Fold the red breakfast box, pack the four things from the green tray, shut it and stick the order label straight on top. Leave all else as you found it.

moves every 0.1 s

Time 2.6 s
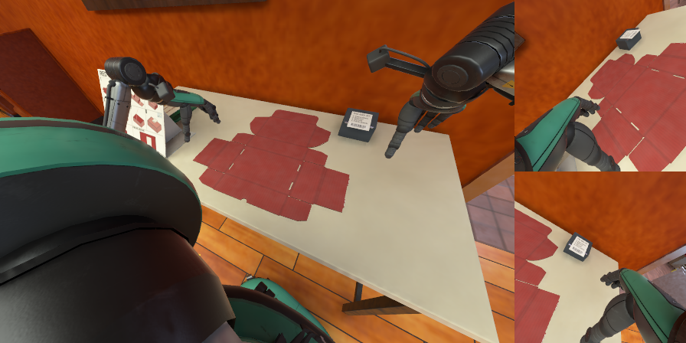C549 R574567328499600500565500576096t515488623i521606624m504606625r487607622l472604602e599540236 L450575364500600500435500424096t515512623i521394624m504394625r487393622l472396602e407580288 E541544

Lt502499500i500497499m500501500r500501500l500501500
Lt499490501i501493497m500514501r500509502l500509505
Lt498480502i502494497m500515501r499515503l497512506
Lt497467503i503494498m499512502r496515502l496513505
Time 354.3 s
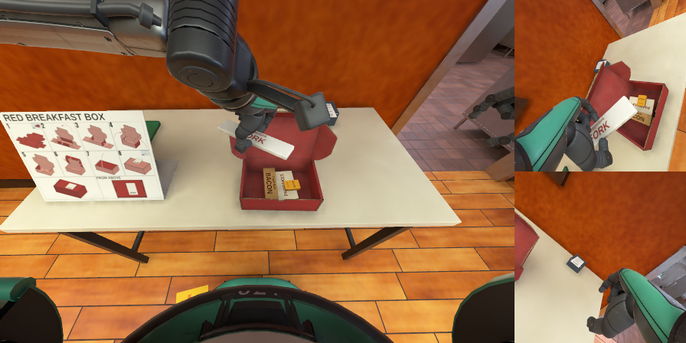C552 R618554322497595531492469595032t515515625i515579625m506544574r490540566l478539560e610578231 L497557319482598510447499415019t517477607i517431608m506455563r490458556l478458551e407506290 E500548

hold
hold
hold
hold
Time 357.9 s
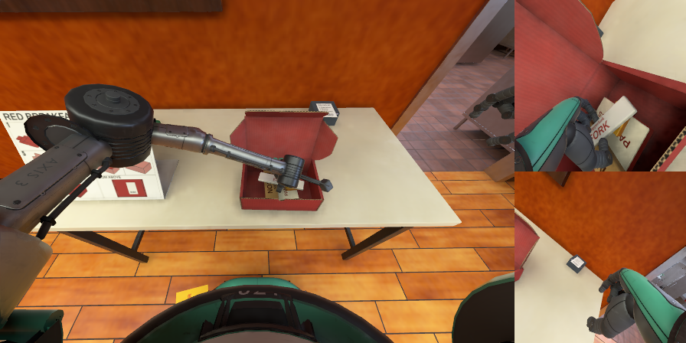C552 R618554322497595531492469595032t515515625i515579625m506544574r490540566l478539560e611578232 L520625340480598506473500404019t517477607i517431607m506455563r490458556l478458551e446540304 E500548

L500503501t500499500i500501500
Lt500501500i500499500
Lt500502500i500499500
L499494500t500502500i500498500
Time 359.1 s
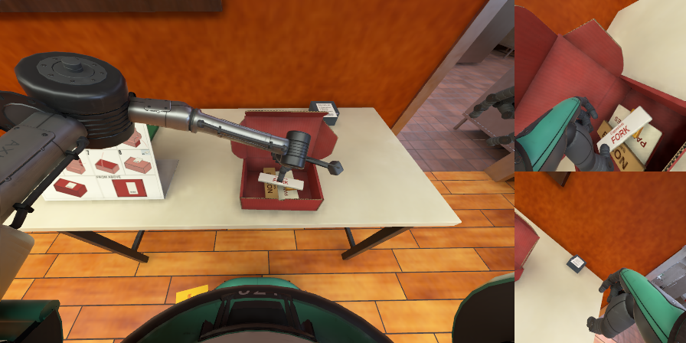C552 R618554322497595531492469595032t515515625i515579625m506544574r490540566l478539560e611578232 L520608341480598506473500404032t516486608i516421609m506457573r490460563l479461558e443530305 E500548

Lm500500501r500500502l500500502
Lr500500502
L500499500r500500502e494518499
L501499500e489536497
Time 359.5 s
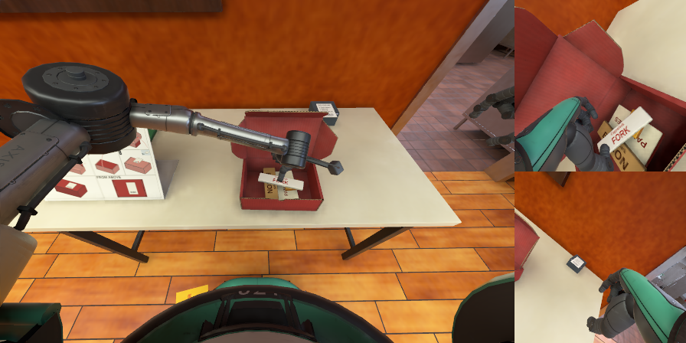C552 R618554322497595531492469595032t515515625i515579625m506544574r490540566l478539560e611578232 L520609341480598506473500404032t516486608i516421609m506457574r490460565l478461559e442533305 E500548

L500500500e488545494
Le490546491
L500499501501500499500e493544489
Le497543486
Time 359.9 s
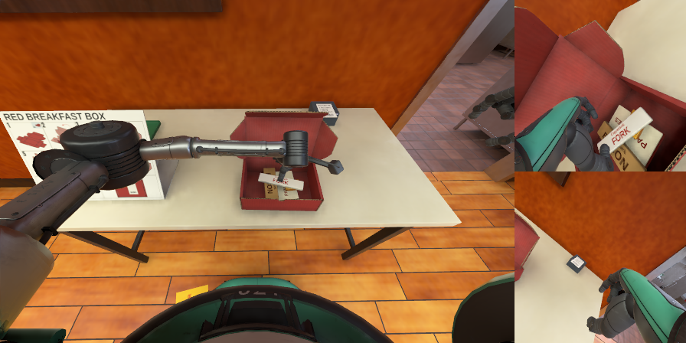C552 R618554322497595531492469595032t515515625i515579625m506544574r490540566l478539560e611578232 L520609341480598506473500404032t516486608i516421609m506457574r490460566l478461559e438552302 E500548

Le501542484
L500500500e504541482
Le507540480
L500499501e510538477
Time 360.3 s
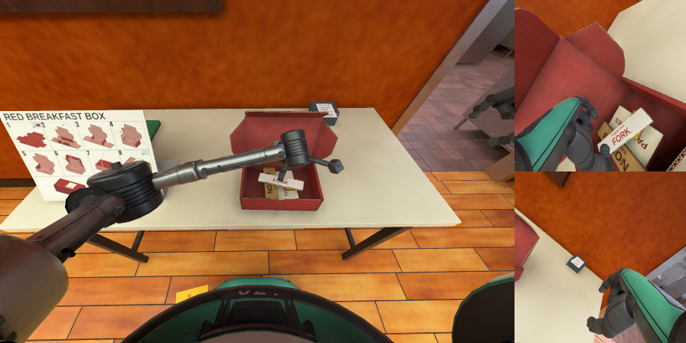C552 R618554322497595531492469595032t515515625i515579625m506544574r490540566l478539560e611578232 L520609341480598505473500404032t516486608i516421609m506457574r490460566l478461559e439568294 E500548

L500499501e513536475
Le515533474
L500500500e516529474
Le511518483
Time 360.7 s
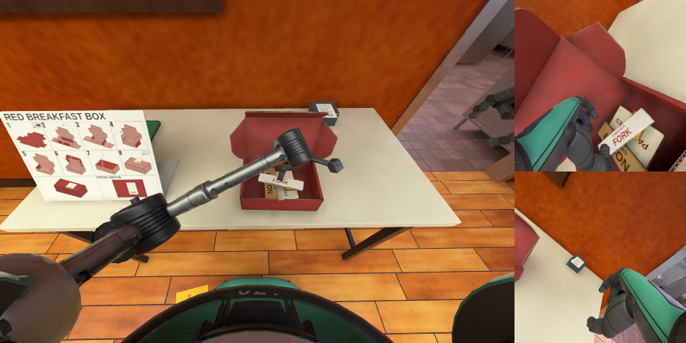C552 R618554322497595531492469595032t515515625i515579625m506544574r490540566l478539560e611578232 L520609341480598505472499404032t516486608i516421609m506457574r490460566l478461559e445582284 E500548

L500500500
hold
hold
Lt500500501i500499502m500500501
Lt500503506i500495508m500499508r500500503l501501501
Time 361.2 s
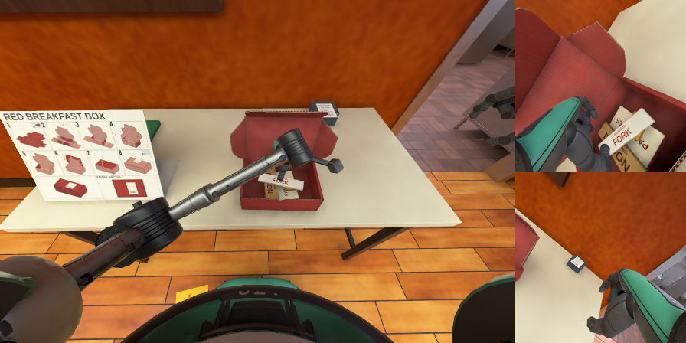C552 R618554322497595531492469595032t515515625i515579625m506544574r490540566l478539560e611578232 L520609341480598506472500404032t516486608i516420610m506457574r490460566l478461559e447584282 E500548

Lt501510513i501485514m499490530r500501520l501503511
Lt499519515i503478513m498462547r498479547l500495533
Lt499521509i504481507m498441541r495446552l496466547
Lt499516502i504491502m499447521r498441536l491437533
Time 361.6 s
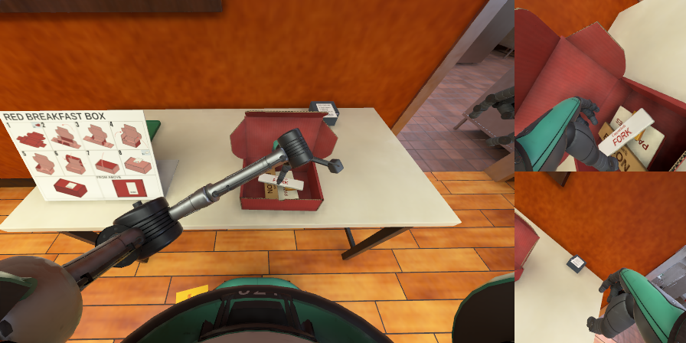C552 R618554322497595531492469595032t515515625i515579625m506544574r490540566l478539560e611578232 L520609341480598506472500404086t515506624i519396624m504413625r487429620l477446603e447584282 E500548

Lt500508499i503497500r500456511
Lt500504500i502499500m500489500r501478499l498468496
Lr500489498l501489495
Li500499500l501494497
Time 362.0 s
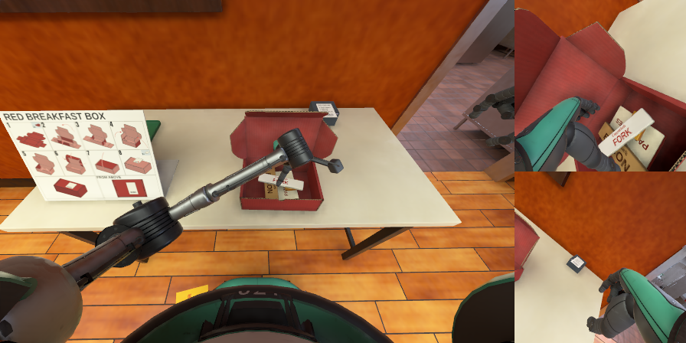C552 R618554322497595531492469595032t515515625i515579625m506544574r490540566l478539560e611578232 L520609341480598506472500404096t515512623i521394624m504393626r487395622l472399604e446584282 E500548

hold
Rt500502500i500498500 L498499499500500499500t500493501i500505501m500502499r500502500
Rt500505500i500495500 L487497491498502493500t500487501i500510501m500508499r500508500l500504502
Rt500502500i500498500 L473495481495505487500t499484501i500512501m500512500r500512500l500509504
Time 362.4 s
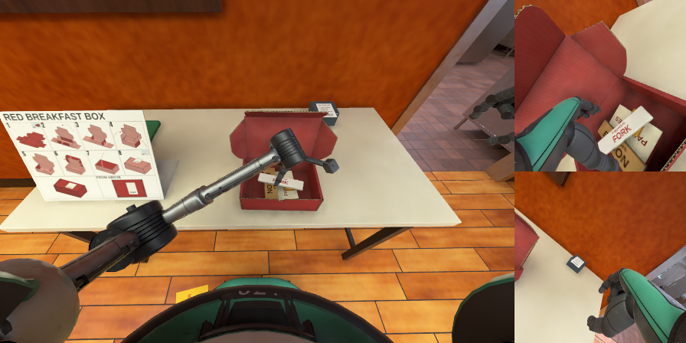C552 R618554322497595531492469595028t515517625i515576626m506544574r490540566l478539560e611578231 L516608338486599504471500404087t516503624i521403626m504398625r487399622l472399604e443585281 E500548

L464493475493507483500t499486500i500508499m500513500r500511500l500508504
L462492473493508482500t500487500i500508499m500513500r500511500
Rt500499500 L463492473493508483500t500487500i500510499m500512500r500512500l500506503
L464492475493507483500t500493500i500512500m500512500r500512500l501508502
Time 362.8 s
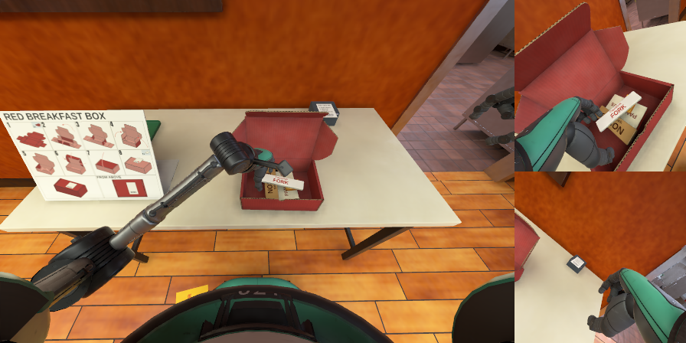C552 R618554322497595531492469595029t515517625i515577625m506544574r490540566l478539560e611578232 L503605327511599495460500408057t515487624i521415625m504414625r487414622l472407608e422590269 E500548

L462491483492505483500t500499500i500501500m500507500r500507500l501509502
L458489492492503482500t500492499i500503500m500501500r500505500l500509501
L454486504492500482500t500501500i500502500m500501500r500502500l500502500
L450483514492498482500t500498500i500505500m500504500r500503500l500504500
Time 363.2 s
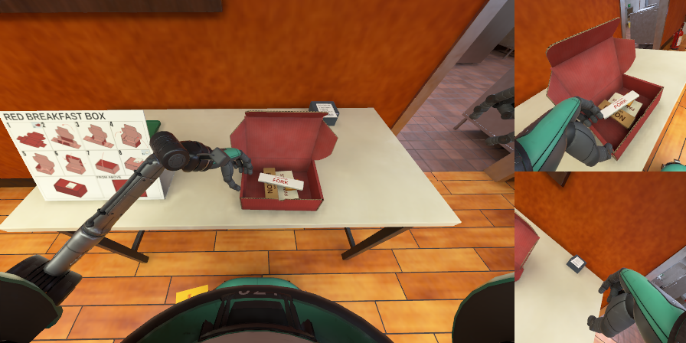C552 R618554322497595531492469595029t515516625i515577625m506544574r490540566l478539560e611578232 L486600325535592484458501409049t515483624i521419625m504419625r487420622l473416609e404587255 E500548

L449482520491497482500t500498500i500502500m500502500l500503500
R500500501 L450482521491496482500t501483497i500507499m500504499l500504500
R495503504499499503500 L458484521493496484500t500499500i500501500m500501500
R489507509498497506500 L468486521495497487500t500504500i500501500
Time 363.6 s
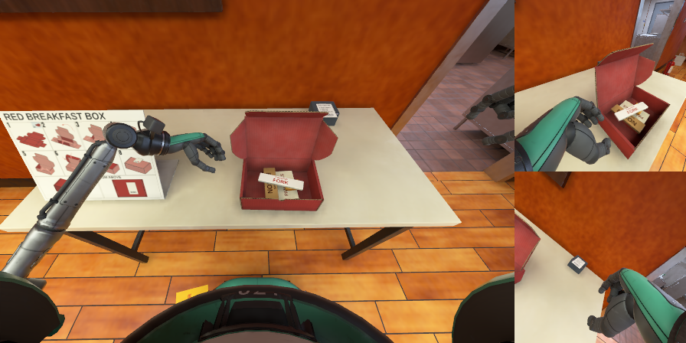C552 R616555323494595530492470595029t515516625i515577625m506544574r490540566l478539560e611578232 L468592333557579478462501407038t515476623i521424625m504423625r487422622l473420609e396583249 E500548

R480513517496495510500 L483490522498499491500t499510502
R473518523494493514500 L496493522501499494500t500505501
R469521526493492517500 L504495522502499495500
R468521527494492517500 L505495523502499495500
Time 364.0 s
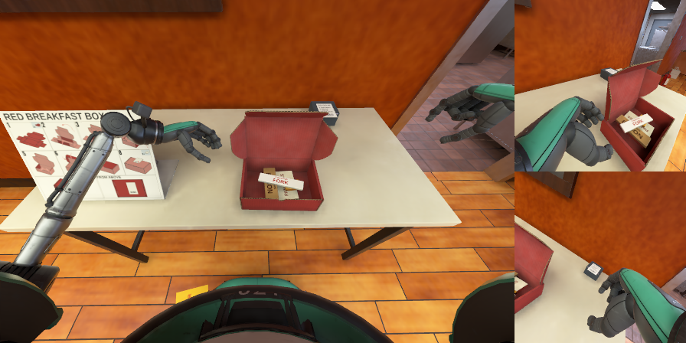C552 R604562332472594520487476596029t515516625i515577625m506544574r490540566l478539560e611577237 L466589342565573479464505407046t515484624i521423625m504422625r487422622l473420609e399583254 E500548

R467521527494492517500 L505495523502500496500
R467521527494492518500 L504495522502500496500
R467522527494491518500 L504495522503499496500
R467522527494492517500 L504495522503499496500
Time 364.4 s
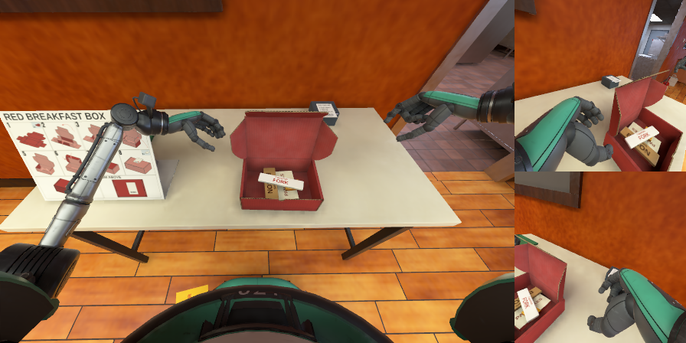C552 R589571343448585507481480596029t515516625i515577625m506544574r490540566l478539560e609578246 L468587352569570481464510407046t515484624i521423625m504422625r487422622l473420609e404584261 E500548

R467522527494492517500 L504495522502499496500
R467522528494492517500 L504494522502499496500
R467522528494492517500 L504495522502499495500
R468521527495493517500 L504495521503499496500
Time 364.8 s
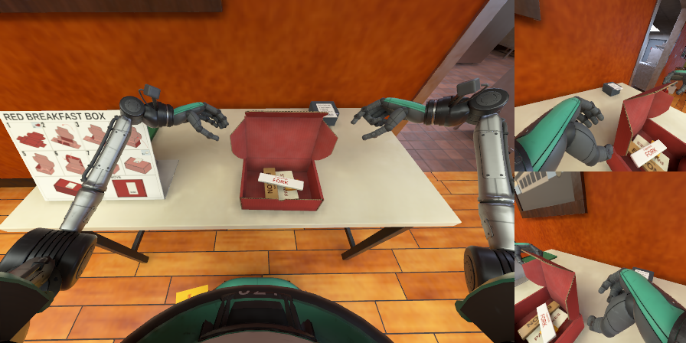C552 R575580354429570492474484595029t515516625i515577625m506544574r490540566l478539560e602580258 L470585361574566483466515407046t515484624i521423625m504422625r487422622l473420609e408583268 E500548

R478514518497495511500 L502497514502499497500
R490505507499498504500
L500499500500500500500
R500499498
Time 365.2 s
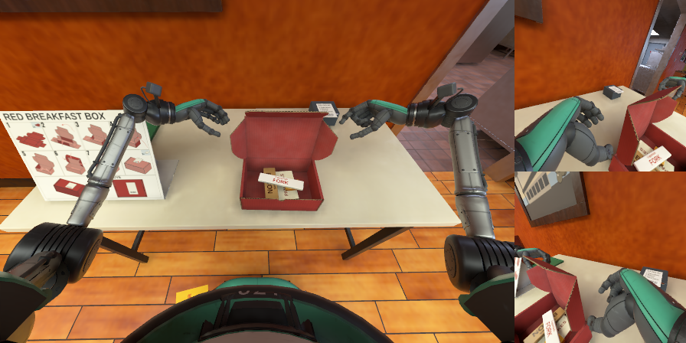C552 R570582357425565489472484595029t515516625i515577625m506544574r490540566l478539560e598581263 L470584364575565484466516407046t515484624i521423625m504422625r487422622l473420609e411583270 E500548

L500499499
hold
hold
R501500500
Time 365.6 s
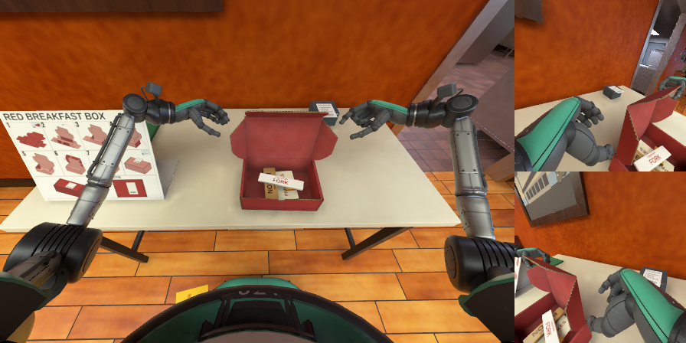C552 R570582357425565489472484595029t515516625i515577625m506544574r490540566l478539560e598581263 L470584364574565484466516407046t515484624i521423625m504422625r487422622l473420609e410583270 E500548

R502500500
hold
hold
hold
R486500502 L510497496
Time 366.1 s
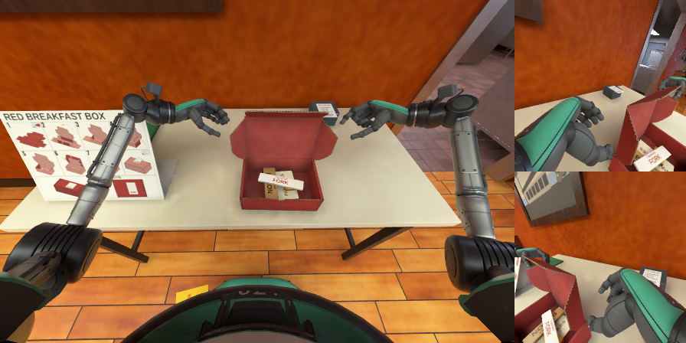C552 R571582357425565489472484595029t515516625i515577625m506544574r490540566l478539560e598581263 L470584364574565484466516407046t515484624i521423625m504422625r487422622l473420609e410583270 E500548

R472500504 L520495492
R468500502 L525495491
R473500499 L524497495
R476500498500500501500 L524499496
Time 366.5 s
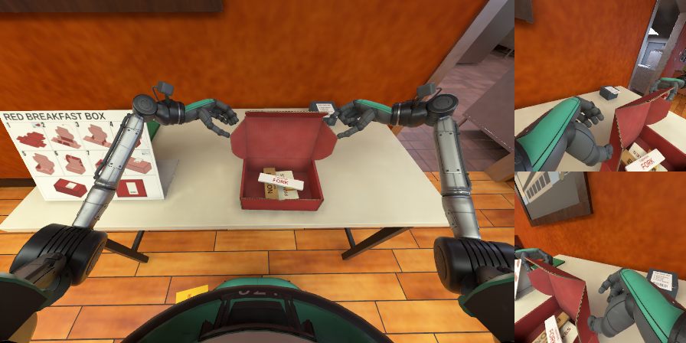C552 R560582358425566489472484595029t515516625i515577625m506544574r490540566l478539560e595583263 L479583361574565484466516407046t515484624i521423625m504422625r487422622l473420609e413584270 E500548

R476500498 L524499497
R476499498 L524499497
R478499496502500500500 L522499495502500500500
R484501487508500500500 L514501487508499499500
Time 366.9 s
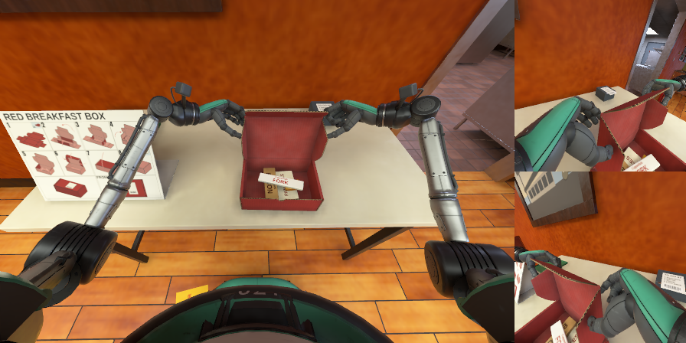C552 R550582357425565489472483594030t514516625i515577625m506544574r490540566l478539560e592586262 L489582360574565485466517407047t515484624i521423625m504422625r487422622l473420609e416586271 E500548

R492503478515500500500 L505503477515499499500
R497503472519499500500t501501500 L499503471518499499500t501499500
R499503471519499500500 L499503471519500499500
R499506474519499500500e485518463 L499506474519500499500
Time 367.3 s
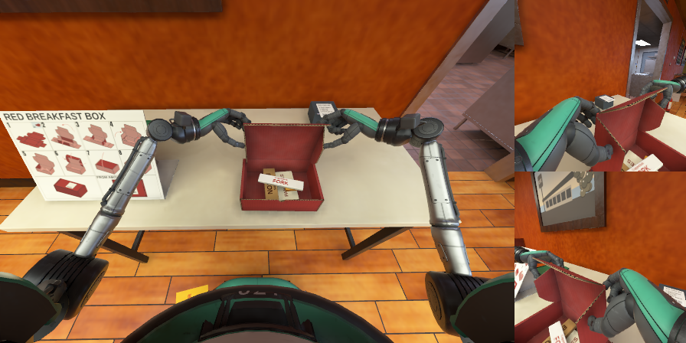C552 R548583348426567505471461588029t514516624i515577625m506544574r490540566l478539560e590593249 L490584350575566501467539414046t515484624i521423625m504422625r487422622l473420609e413592258 E500548

R499509476519500501500 L500509477519500499500t501499500
R499510478519500501500t502500500 L500510478519500499500
R499511478519499500500 L500511478519500499500
R499513480520499500500 L499513479519500499500
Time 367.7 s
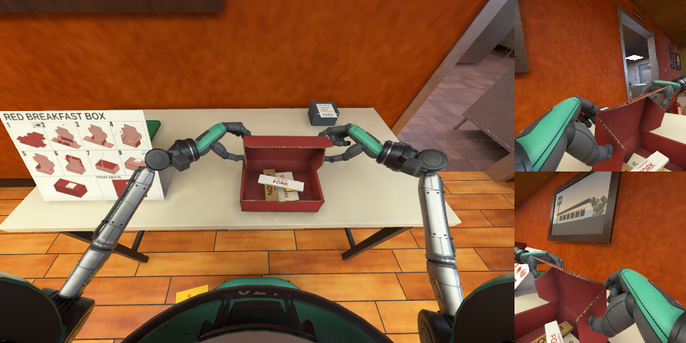C552 R548587339426563523471439574029t515517624i515578625m506544574r490540566l478539560e582599234 L490587341575563519467561428046t515483624i521422625m504422625r487422622l473420609e411595242 E500548

R499515481520499500500 L499516480519500499500
R499516482519500500500 L499517482520500499500
R498517482519500500500e482503477 L500518483520500499500i500503501
R498518483519499500500e489500479 L500519484519500500500
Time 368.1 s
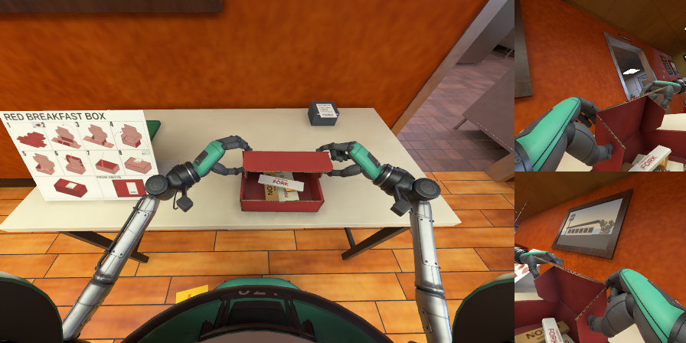C552 R548593332427555540471421554029t516517624i515578625m506544574r490540566l478539560e573602223 L490593334576554536468579448047t515483624i521421625m504422625r487422622l473420609e417599228 E500548

R499520485519499500500e493499483 L500520485519500500500
R500521487519499500500e493499488 L500521487519500499500i500504500
R499520489518500500500t500499500e495500492 L500521490518500499500i500504499e526504486
R499513494511500500500e497500497 L500514494512500499500e512502494
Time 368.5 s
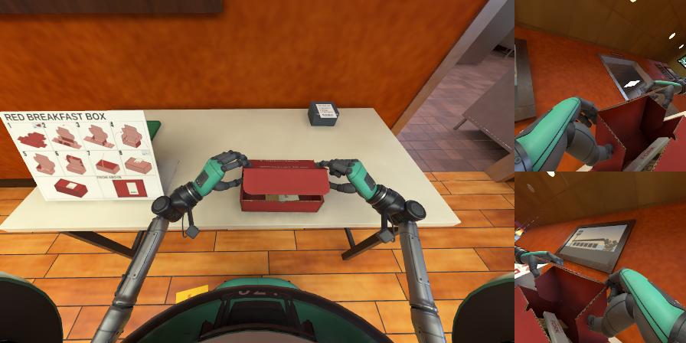C551 R548601327427543553470410531029t516516624i515578625m506544574r490540566l478539560e570601218 L489601329576543549468590470046t515484624i521422626m504422625r487422622l473420609e430602219 E500548

Re500501500
Rt499500500 L500501501501500500500
Li500503499
R500498501 L500499501499500500500t501503499i500500499m500497500r500497500l500497500
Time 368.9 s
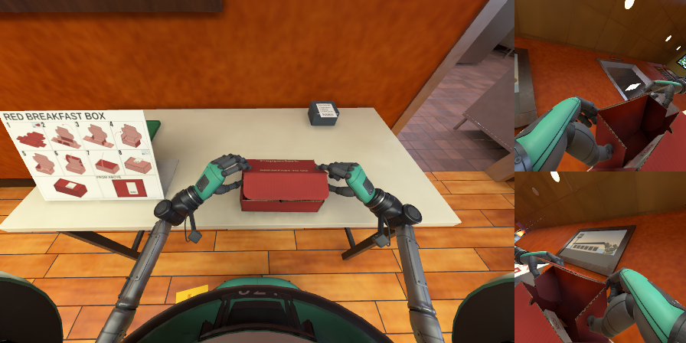C552 R548602326427541554470409528030t515516624i515577625m506544574r490540566l478539560e570601217 L489602328576540551468591474046t515484624i521423625m504422625r487422622l473420609e431602218 E500548

R502491504493500500500e516495499 L499492502492500500500t501509499i500493499m500492500r500492500l500492500
R506484507486500501500t500501500e528492500 L496485504486500500500t501517499i500485500m500487500r500487500l500488499
R520484507487499501500 L482484506487500500500t501520500i500483500m500487501r500487500l500489498
R532488506491499500500 L469488506491500500500i500489500m500491500
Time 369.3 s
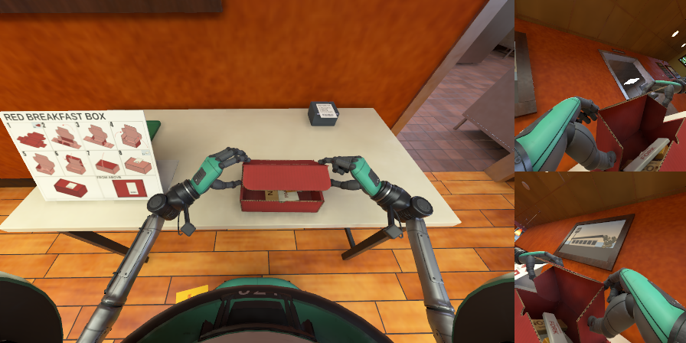C552 R552598328426548548470413540030t515516624i515578626m506544574r490540566l478539560e579599218 L486598330576548544468587461073t516499624i521409625m504411625r487410622l472408608e422600220 E500548

R531490509493499496500 L469489506492499502500t499503500i500497500m500496500l500497499
R521492512493498492500 L480489506490498504500t499496500
R509493515492496489500 L493488506486497506500
R499493517490495486500 L502487505484496507500i500501500
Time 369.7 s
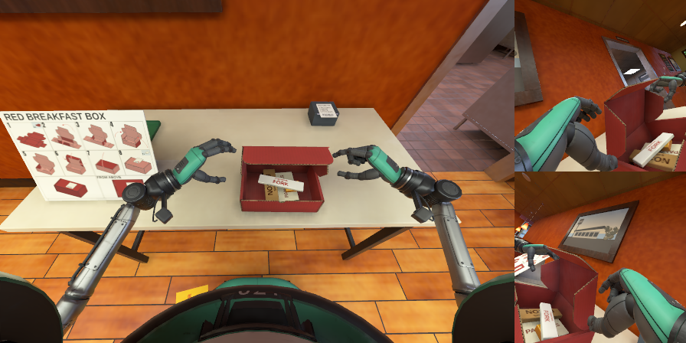C552 R561594332429559539461421548029t515516624i515577625m506544574r490540566l478539560e590595224 L477594332572558538465578448079t515501624i521406625m504407625r487406622l472405607e408594224 E500548

R494493518488494485500 L505487505483496507500
R493493518488494485500 L505486505483496507500
R494493518489495485500 L505486505482496507500e486487526
R495493518489495485500 L505487505482495507500
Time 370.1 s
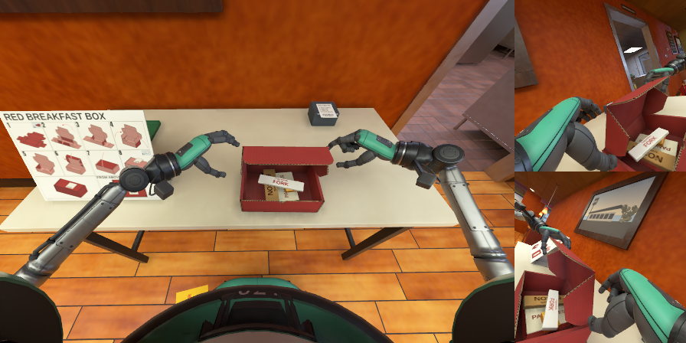C552 R559592339441578522441440555029t515516624i515577625m506544574r490540566l478539560e603586237 L479589334563573526461559429078t515500624i521407625m504407625r487406622l472405607e393583235 E500548

R495493517489495486500 L505487506482494508500
R495493518489495486500 L504487507483495508500
R494493518489495485500 L504487507483495508500
R494493519489495485500 L504487507482495508500
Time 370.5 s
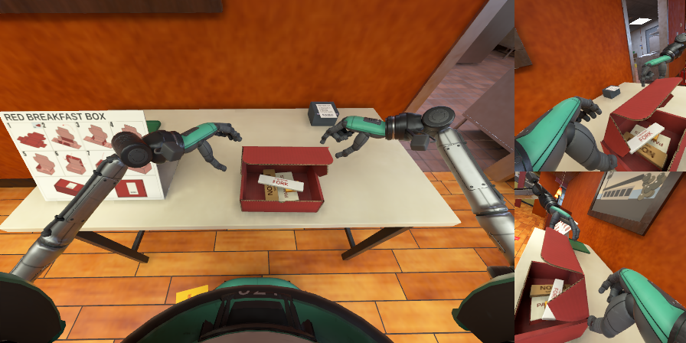C552 R557590346458590503427463557029t515516624i515577625m506544574r490540566l478539560e607577254 L480584336553584511462535414078t515500624i521407625m504407625r487406622l472405607e397584248 E500548

R494493519489495485500 L505487506482496508500
R494493518489494485500 L505487506483496507500
R494494518489494485500 L505488506483496507500
R491495518490494486500 L505488506483496508500
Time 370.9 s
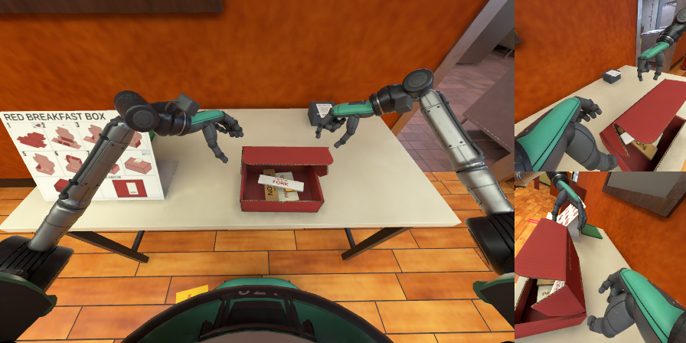C552 R555588353478596485417490554029t515516624i515577625m506544574r490540566l478539560e603568272 L482579338544589492466508406078t515500624i521407625m504407625r487406622l472405607e402581265 E500548

R481503517496490490500 L505488506483496508500
R470513515502486494500 L506489506483496508500
R463520513505483497500 L511492502486495509500
R461522513506482498500 L519496496491495511500
